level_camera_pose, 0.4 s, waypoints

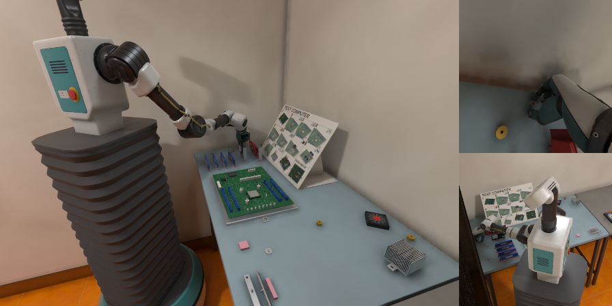R 45 494 1214, 1 100 4, 20 -4 98, 11, tips 15 29 124, 15 65 125, 6 44 74, -10 40 66, -21 39 60. Base. Camera 510, -2 41 91, 100 6 0
R511624553501600504520496598011t500500500i500500500m500500500r500500500l500500500 B500500500

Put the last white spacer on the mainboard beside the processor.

R511624553501600504520496598001t500507500i500492500
